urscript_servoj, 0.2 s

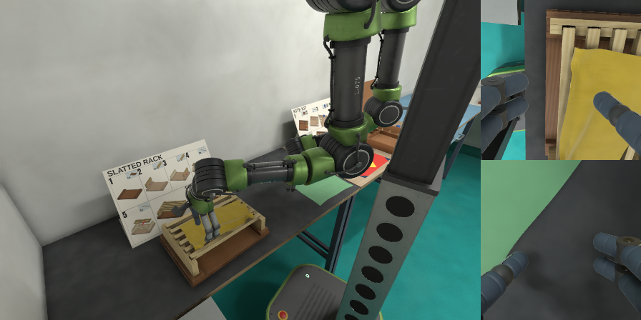R joints -39 -15 84 -40 -81 -67, 306 -127 44, 1 0 -100, -46 89 0, 57, tips 0 -38 146, 12 36 147, -12 37 147. L joints 52 -18 112 37 -77 112, 316 411 188, 1 0 -100, 97 -24 1, 57, tips 0 38 145, 12 -37 147, -12 -36 146. Torso joints 833. Base. Camera -109 748 734, 55 -67 -51, -78 -63 -2
servoj([-0.6849, -0.2598, 1.4707, -0.6935, -1.4216, -1.1778]) # right
rq_move(139) # right
set_thumb([0.000, -0.038, 0.146]) # right
set_index([0.012, 0.036, 0.147]) # right
set_middle([-0.012, 0.037, 0.147]) # right
servoj([0.8989, -0.3128, 1.9475, 0.6471, -1.3454, 1.9474]) # left
rq_move(139) # left
set_thumb([0.000, 0.038, 0.145]) # left
set_index([0.012, -0.037, 0.147]) # left
set_middle([-0.012, -0.036, 0.146]) # left
set_torso([0.833])
set_base([0.000, 0.000, 0.0000])

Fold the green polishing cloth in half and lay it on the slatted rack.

set_index([0.012, 0.037, 0.147]) # right
set_thumb([0.000, 0.038, 0.146]) # left
set_index([0.012, -0.036, 0.147]) # left
set_middle([-0.012, -0.037, 0.147]) # left
set_base([0.000, 0.004, -0.0619])
